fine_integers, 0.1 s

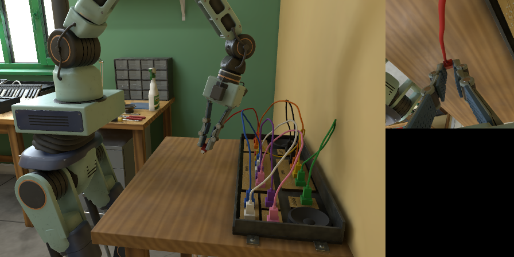R 404 8 83, -31 -11 -95, 90 -35 -25, 15. Base. Camera 517 -849 384, -17 94 -29, 98 17 -1
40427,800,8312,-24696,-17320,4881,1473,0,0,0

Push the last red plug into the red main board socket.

40443,2522,8260,-23050,-18046,1708,0,-4,-23,0
